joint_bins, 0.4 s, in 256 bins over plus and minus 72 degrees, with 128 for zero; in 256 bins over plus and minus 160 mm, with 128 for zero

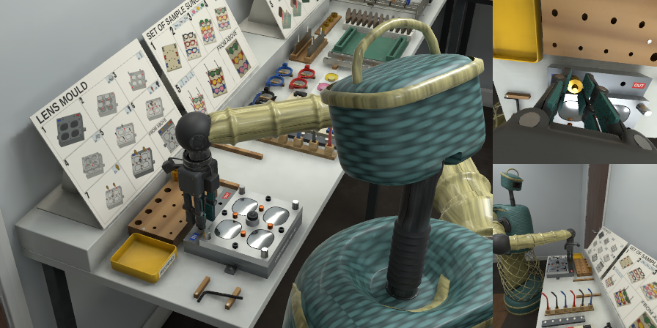R joints 93 29 86 102 -88 -86 46, 731 4 76, 0 0 -100, 45 -89 0, 23. Torso joints 590. Base. Camera -404 477 1115, 72 -37 -59, -47 -88 -1

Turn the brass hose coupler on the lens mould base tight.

128 128 127 128 127 128 208 0 131 128 128 128
